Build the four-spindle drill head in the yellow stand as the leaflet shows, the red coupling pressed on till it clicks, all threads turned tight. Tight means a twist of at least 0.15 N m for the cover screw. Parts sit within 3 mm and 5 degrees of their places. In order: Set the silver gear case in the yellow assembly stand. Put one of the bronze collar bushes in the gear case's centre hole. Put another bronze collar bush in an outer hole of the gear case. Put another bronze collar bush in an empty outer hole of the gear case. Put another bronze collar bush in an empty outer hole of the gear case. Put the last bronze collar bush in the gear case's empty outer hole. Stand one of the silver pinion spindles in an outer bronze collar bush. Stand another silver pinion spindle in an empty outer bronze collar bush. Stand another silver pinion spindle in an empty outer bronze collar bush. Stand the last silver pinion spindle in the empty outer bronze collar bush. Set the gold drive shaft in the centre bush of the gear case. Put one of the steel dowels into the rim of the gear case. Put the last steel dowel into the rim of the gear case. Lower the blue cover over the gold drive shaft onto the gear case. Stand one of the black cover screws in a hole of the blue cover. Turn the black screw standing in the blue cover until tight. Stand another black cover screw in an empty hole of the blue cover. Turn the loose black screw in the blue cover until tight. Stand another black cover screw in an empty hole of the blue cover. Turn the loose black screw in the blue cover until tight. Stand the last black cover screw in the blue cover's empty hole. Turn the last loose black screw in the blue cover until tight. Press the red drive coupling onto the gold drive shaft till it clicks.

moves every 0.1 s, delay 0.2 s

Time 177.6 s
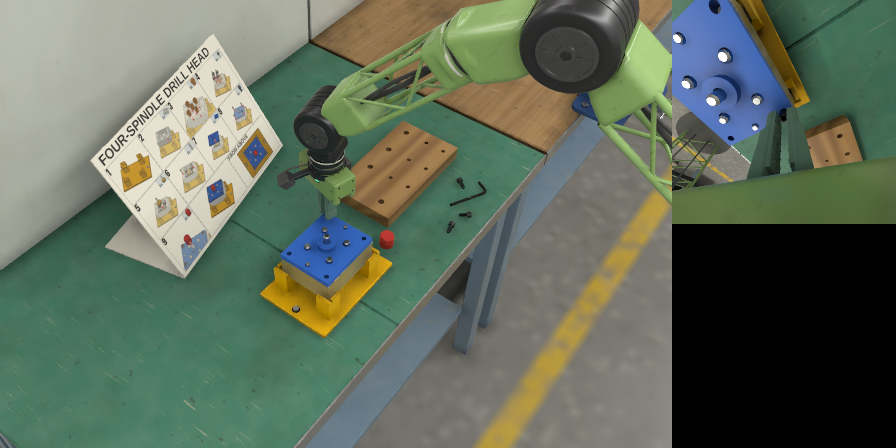C549 R495774493500600500452500588010e575638452

R500500500500541500500
R500500500500540500500
R500500500500540500500
R500500500500540500500
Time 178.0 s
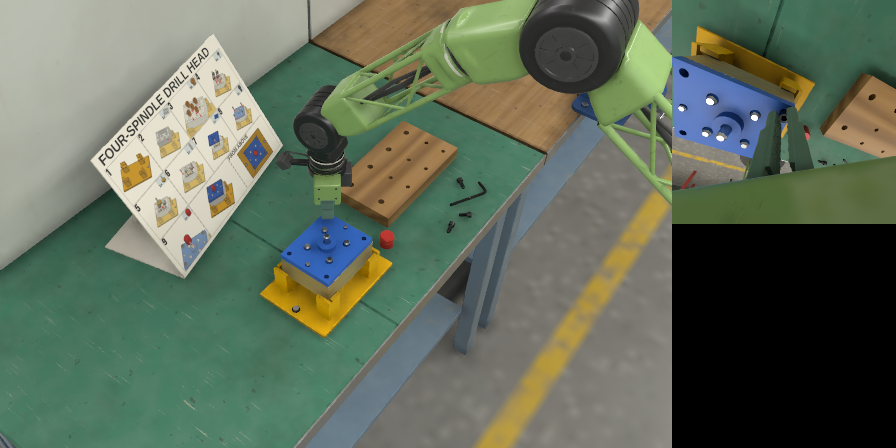C549 R495774493500600500513500599010e575638452

R500500500500540500500
R500500500500540500500
R500500500500541500500
R500500500500541500500
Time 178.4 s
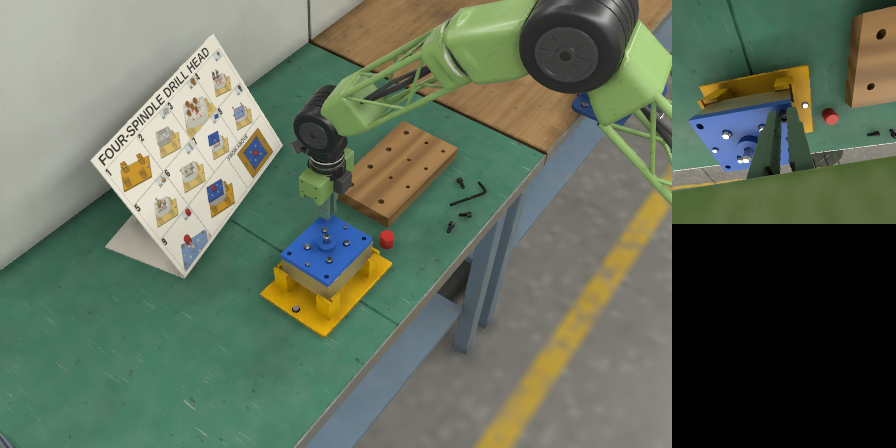C549 R495774493500600500562500579010e575638452

R500500500500540500500
R500500500500540500500
R500500500500540500500
R500500500500540500500
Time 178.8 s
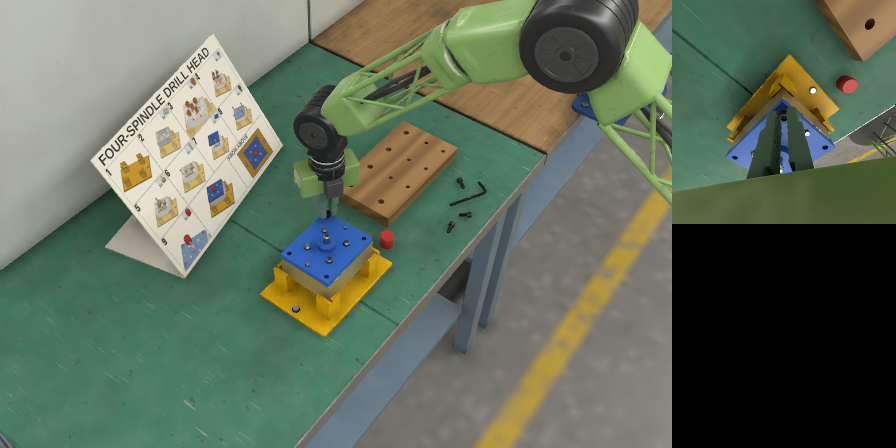C549 R495774493500600500598500520010e575638452

R500500500500540500500
R500500500500541500500
R500500500500541500500
R500500500500540500500
